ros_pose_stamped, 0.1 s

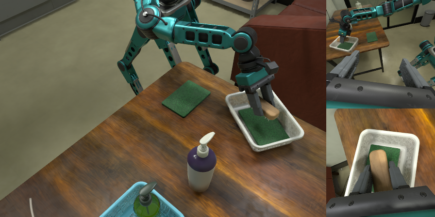R 674 -359 81, 56 -12 -82, -21 -98 0, 39. L 430 83 304, -17 -88 -45, -92 30 -25, 94. Camera 852 -973 725, -46 49 -74, 75 66 -3
right_pose: {position: {x: 0.6737, y: -0.3595, z: 0.0809}, orientation: {x: 0.949, y: -0.103, z: 0.297, w: 0.030}}
right_gripper: {position: 0.0394}
left_pose: {position: {x: 0.4300, y: 0.0829, z: 0.3042}, orientation: {x: 0.444, y: -0.726, z: 0.388, w: 0.354}}
left_gripper: {position: 0.0940}

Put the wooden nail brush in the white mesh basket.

right_pose: {position: {x: 0.6780, y: -0.3603, z: 0.0521}, orientation: {x: 0.949, y: -0.103, z: 0.298, w: 0.030}}
right_gripper: {position: 0.0007}
left_pose: {position: {x: 0.4301, y: 0.0828, z: 0.3041}, orientation: {x: 0.444, y: -0.726, z: 0.388, w: 0.354}}
